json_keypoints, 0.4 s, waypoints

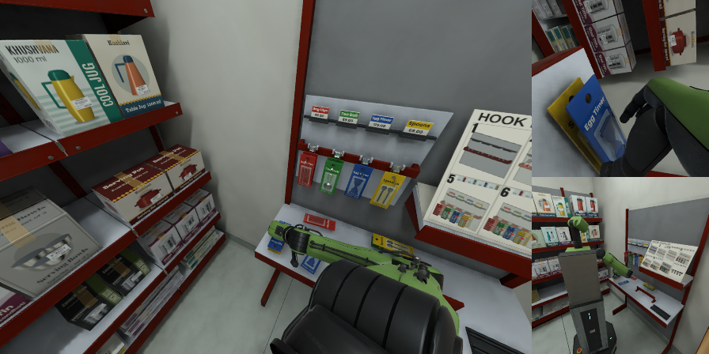R 402 -439 49, 23 -59 -77, 93 36 0, 40, tips 15 9 124, 15 84 126, 7 43 74, -10 40 66. Base. Head -44 38. Camera 112 -61 732, 56 -55 -62, -70 -71 0
{"arm": {"points": [375.2, -368.6, 142.0, 374.5, -450.2, 49.0, 430.4, -428.7, 49.0], "thumb": [15.3, 8.9, 124.2], "index": [14.7, 84.2, 125.6], "middle": [6.7, 43.3, 73.9], "ring": [-9.8, 40.1, 66.3]}, "base": [0.0, 0.0, 0.000], "head": [-0.775, 0.664]}

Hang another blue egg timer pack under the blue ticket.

{"arm": {"points": [376.5, -370.5, 138.8, 378.1, -451.3, 45.9, 429.9, -431.3, 46.0], "thumb": [15.3, 13.9, 124.2], "index": [15.7, 80.2, 125.6], "middle": [6.7, 43.3, 74.0], "ring": [-9.8, 39.8, 65.5]}, "base": [0.0, 0.0, 0.001], "head": [-0.774, 0.665]}
